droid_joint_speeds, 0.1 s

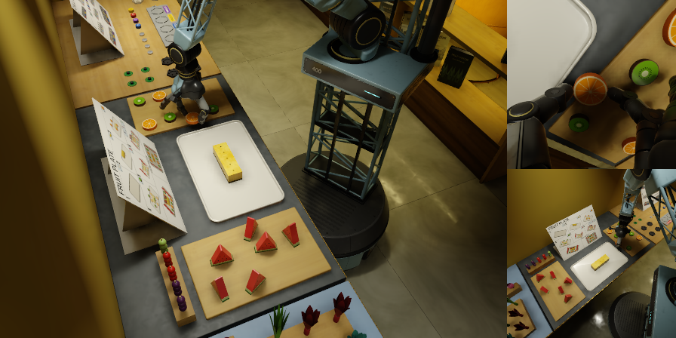R joints 29 45 -23 120 43 23 -3, 429 -414 58, 0 -2 -100, 11 -99 2, 52, tips 0 -40 176, 30 116 164, 0 35 178, -30 114 166. Torso joints 575. Base. Camera 1249 510 1129, -52 -40 -75, -61 79 0

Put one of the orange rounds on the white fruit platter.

[-0.53, -0.03, -0.07, 0.05, 0.10, 0.04, 0.61, 0.76, 0.000, 0.000, 0.000, 0.000, -0.007, 0.012, 0.000, 0.000, 0.000, 0.000, 0.000, 0.000, 0.000, 0.000, 0.000, 0.00]
